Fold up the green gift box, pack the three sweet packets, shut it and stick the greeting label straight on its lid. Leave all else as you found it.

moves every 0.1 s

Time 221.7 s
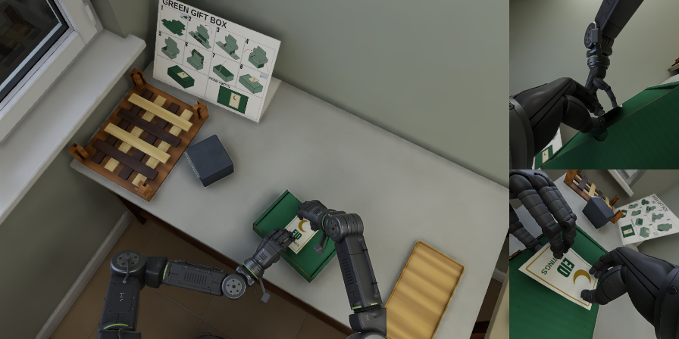C568 R541808334502600498434502575031t513517605i518561605m504561605r489563602l477564592e565763246 L527805319564554555467584457017t512477604i517448605m503448605r490447602l477445592e416799295

Ri500505501 Lt501498500
Rm499504502 L499500499t501498500
L496500495t501498500
Ri500506501 L492500491t501498500
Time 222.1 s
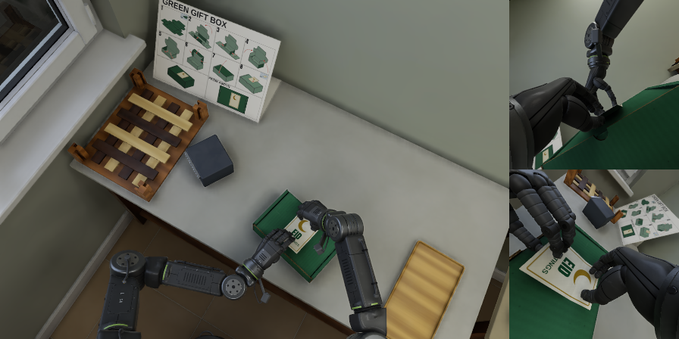C568 R541808334501600498434502575031t513517605i518561606m503561605r489563602l477564592e566763246 L526805319564554555467584457014t513475605i517448605m503448605r490447602l477445592e416799295

Ri500506500 L487499483
Ri500506500m500505502 L483499476
L482501472
L483503473
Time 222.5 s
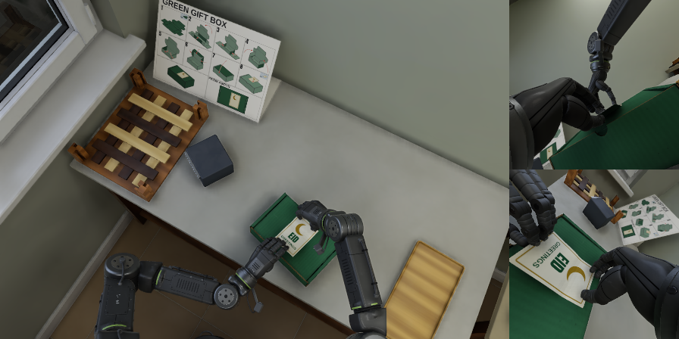C568 R540808334502600498434502575033t513517605i518564605m503561605r489563602l477564592e566763246 L521805312564554555467584457013t513474604i517448605m503448605r490447602l477445592e412800294

Ri499503500 L489504482
Ri499502500 L495503490
Lt499500500
Ri500501501 L500501499
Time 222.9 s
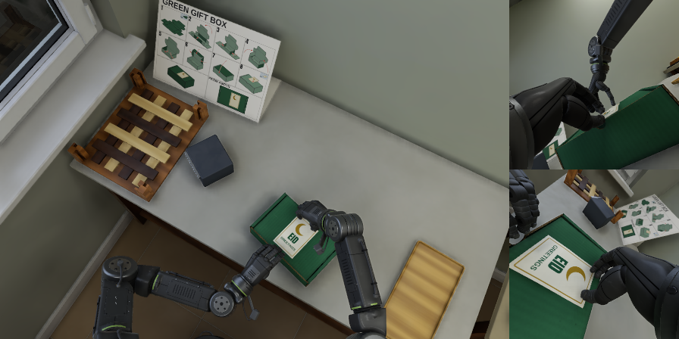C568 R540808334502600498434502575033t513517605i518564605m503561605r489563602l477564592e565763246 L519806308564554555467584457013t513474604i517448605m503448605r490447602l477445592e410801292

Ri500500501m499505502
hold
Ri500499500m499506501
hold
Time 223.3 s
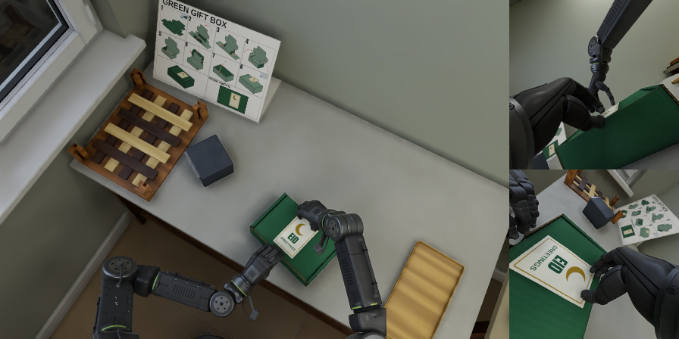C568 R540807334501600498434502575033t513517605i518564606m503561605r489563602l477564592e565763246 L519806308564554555467584457013t512474604i517448605m503448605r490447602l477445592e410801292

Ri500498500 L501501501
Rm500505501
hold
Ri500497500
hold
Ri499496500m500503501
hold
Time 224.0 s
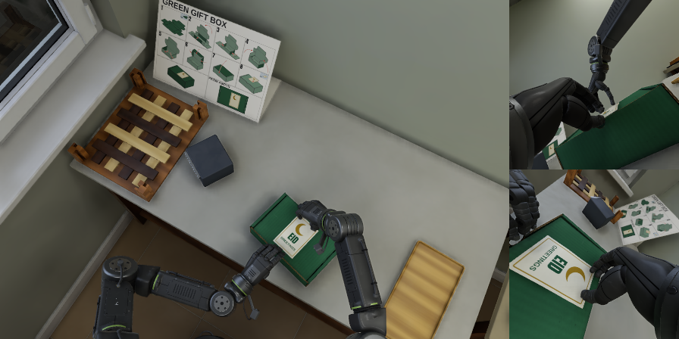C568 R540808334501600498434502575034t513517605i518563605m503563605r489563602l477564592e565763246 L519807308564554555467584457013t512474604i517448605m503448605r490447602l477445592e410801292

Rm501503501 L497505496
Ri500496500 L490514489
Ri500496500 L488523487
Ri500495500 L491528490
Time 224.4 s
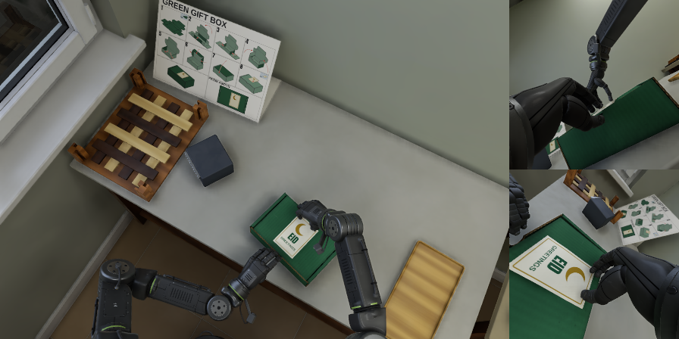C568 R540808334501600498434502575033t513517605i518563605m504563605r489563602l477564592e565763246 L517810306564554555467584457013t512474604i517448605m503448605r490447602l477445592e408802290

Rm500502502 L498526496e500506494
L502520501
R499505494 L504512503
R493504487m500502501 L503506502
